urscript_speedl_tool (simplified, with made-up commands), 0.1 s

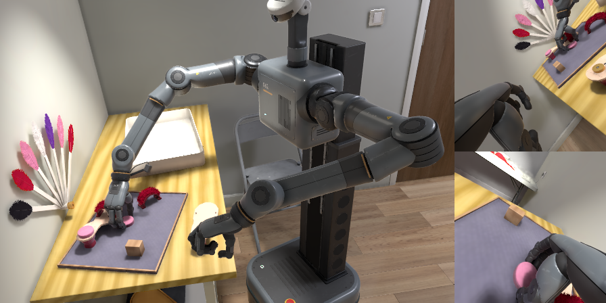R -412 792 957, 2 100 -1, -28 0 -96, 44, tips 17 13 124, 26 74 125, 6 73 124, -13 40 62. L -95 673 654, -22 96 -19, 97 21 -7, 22, tips 17 -20 108, 26 -73 109, 6 -44 74, -13 -40 66. Base. Camera 815, -4 50 87, 100 8 0

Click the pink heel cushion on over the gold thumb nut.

right: speedl(in_tool([0.004, -0.002, -0.023, 0.00, 0.00, 0.00]), a=5)
right: rq_move(177)
right: set_thumb([0.000, 0.000, 0.000])
right: set_index([0.000, 0.000, 0.000])
right: set_middle([0.000, 0.000, 0.000])
right: set_ring([0.000, 0.000, 0.000])
left: speedl(in_tool([0.000, 0.000, 0.000, 0.00, 0.00, 0.00]), a=5)
left: rq_move(194)
left: set_thumb([0.000, 0.000, 0.000])
left: set_index([0.000, 0.000, 0.000])
left: set_middle([0.000, 0.000, 0.000])
left: set_ring([0.000, 0.000, 0.000])
set_base([0.000, 0.000, 0.00])
